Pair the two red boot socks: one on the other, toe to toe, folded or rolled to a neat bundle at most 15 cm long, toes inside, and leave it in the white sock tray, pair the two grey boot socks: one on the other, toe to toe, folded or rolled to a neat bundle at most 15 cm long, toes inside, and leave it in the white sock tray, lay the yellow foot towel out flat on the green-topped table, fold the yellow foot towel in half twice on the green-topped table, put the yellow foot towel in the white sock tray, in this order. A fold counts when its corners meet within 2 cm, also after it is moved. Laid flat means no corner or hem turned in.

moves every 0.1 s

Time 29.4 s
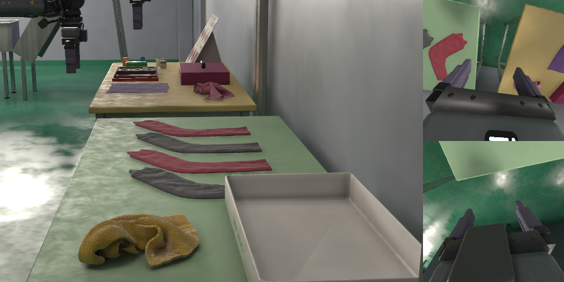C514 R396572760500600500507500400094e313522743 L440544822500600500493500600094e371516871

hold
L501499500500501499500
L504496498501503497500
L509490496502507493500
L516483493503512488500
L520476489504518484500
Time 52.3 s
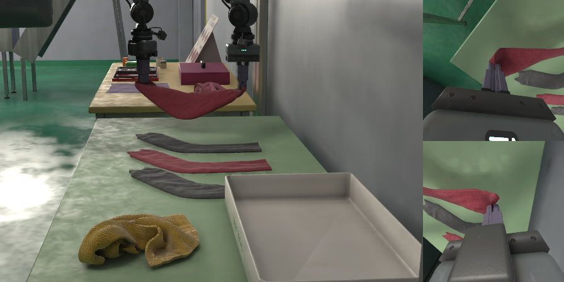C514 R524583744500600500599500511002e474491695 L448583776500600500563500422002e426485839

B499497500
B497489500
B494479500
B491469499
B488460499
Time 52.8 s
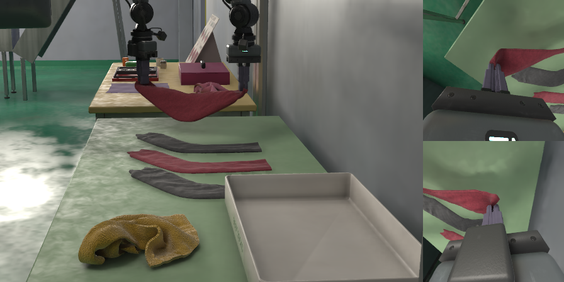C514 R525583735500600500599500511002e475492686 L448583767500600500563500422002e427485830

B486453500
B485447500
B483442499
B482439499
B482438499
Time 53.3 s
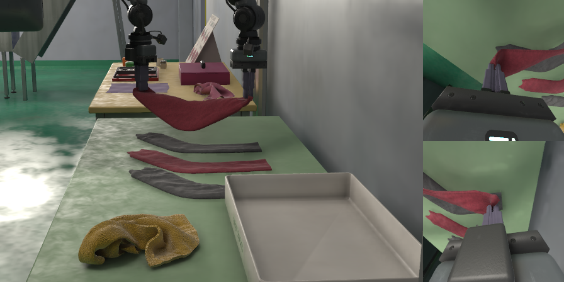C514 R527583703500600500599500511002e476492654 L450583735500600500562500422002e428485798

B482438499
B482439500
B483442500
B485446499
B486453499
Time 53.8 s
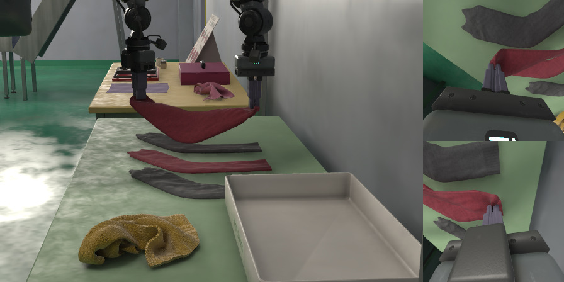C514 R528583667500600500599500511002e478492619 L452583700500600500562500422002e431485764

B488461500
B491469500
B494478500
B497487500
hold
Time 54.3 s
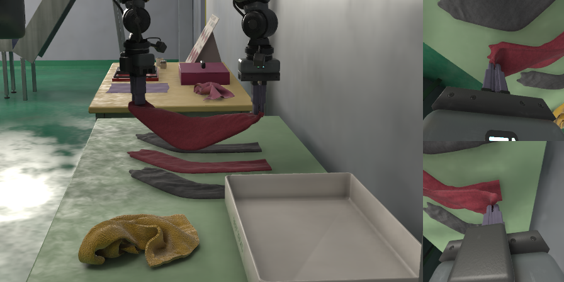C514 R529583651500600500599500510002e479492602 L453583683500600500562500422002e432485747

hold
B500500500
hold
hold
hold
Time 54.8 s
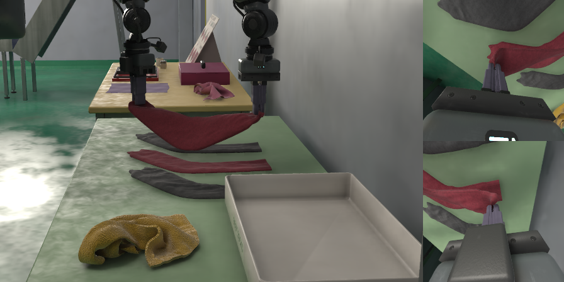C514 R530583651500600500599500510002e479492602 L453583683500600500562500422002e432485747

hold
hold
hold
hold
hold
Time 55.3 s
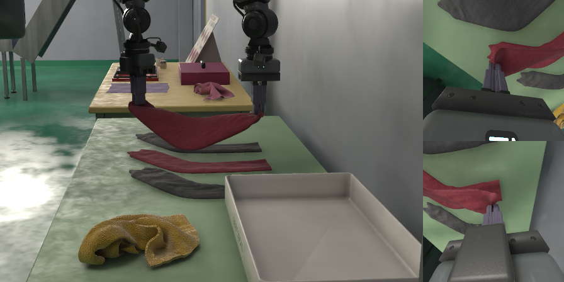C514 R529583651500600500599500510002e479492602 L453583683500600500562500422002e432485747

hold
hold
hold
hold
hold
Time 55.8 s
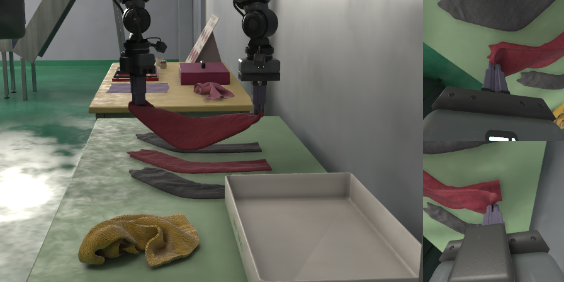C514 R529583651500600500599500510002e479492602 L453583683500600500562500422002e432485747

R498500493 L497500493
R495500485 L494500484
R491501472500499500500 L490501470500499500500
R489502463 L486502461e511494463
R487503459500499500500 L484504457500499501500e510491459
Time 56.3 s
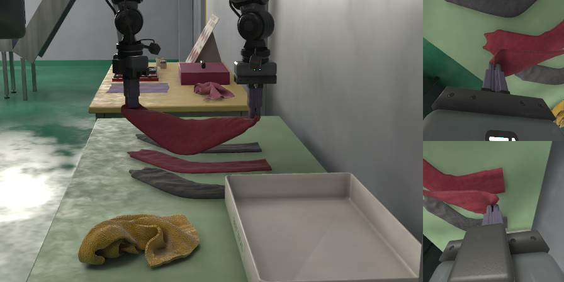C514 R527584642500600500599500511002e479490589 L450583674500600500563500422002e435484737

R488504462 L486505460
R493511477500499500500 L491511476
R499518495 L498518494500499500500
R505526513 L505525513
R510529524 L509529524e499522517
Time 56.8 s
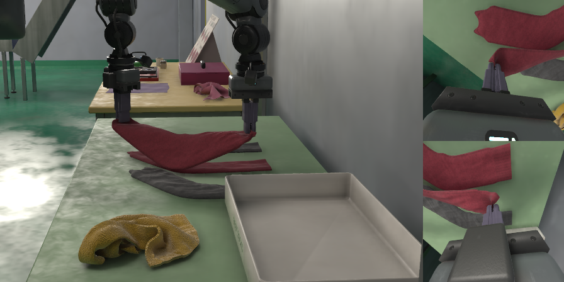C514 R524592631500600500599500512002e478494581 L446592662500600501564501423002e438489727

R511530528 L511529528
R511529528 L511529528
R510528526 L510528527
R509526524 L509526524
R507524519 L508524519
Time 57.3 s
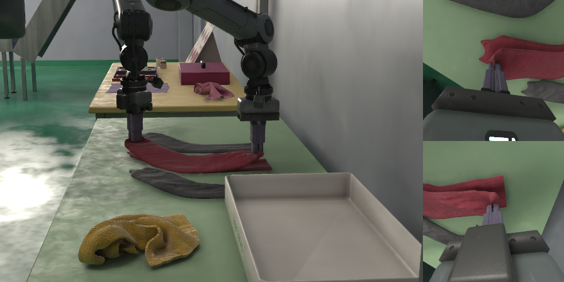C514 R529608646500600500599500512002e479506603 L451608677500600500564501423002e436499737

R506521514 L505521514
R504515507 L503515508
R502509503500500500510 L501509504500500499512
R504504501 L499504503
R505500501500500499522 L496500504500500500527
